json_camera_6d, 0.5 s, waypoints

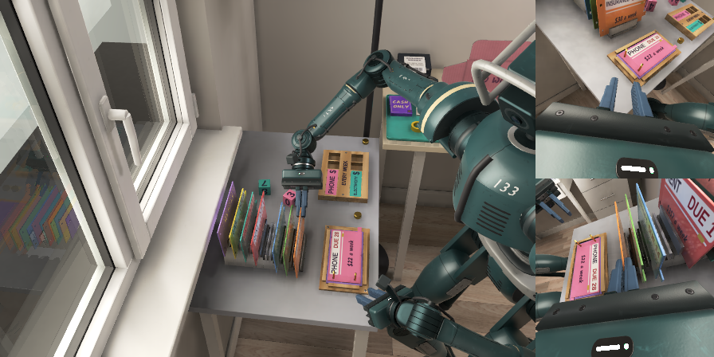R 93 96 1488, -6 96 -27, -98 0 21, 2. L 239 284 1287, -40 -5 92, 85 -39 35, 25. Base. Camera 1161, -5 -73 -68
{"right": {"position": [0.093, 0.096, 1.488], "rotation": [-0.198, -0.273, -0.941, -0.978, -0.003, 0.207], "gripper": 0.002}, "left": {"position": [0.239, 0.284, 1.287], "rotation": [-0.337, -0.922, -0.193, 0.853, -0.385, 0.353], "gripper": 0.025}, "base": [0.000, 0.000, 0.000]}

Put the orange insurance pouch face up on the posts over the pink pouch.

{"right": {"position": [0.099, 0.049, 1.444], "rotation": [-0.390, -0.235, -0.890, -0.920, 0.139, 0.367], "gripper": 0.000}, "left": {"position": [0.239, 0.284, 1.287], "rotation": [-0.336, -0.922, -0.193, 0.853, -0.385, 0.353], "gripper": 0.025}, "base": [0.000, 0.000, 0.000]}
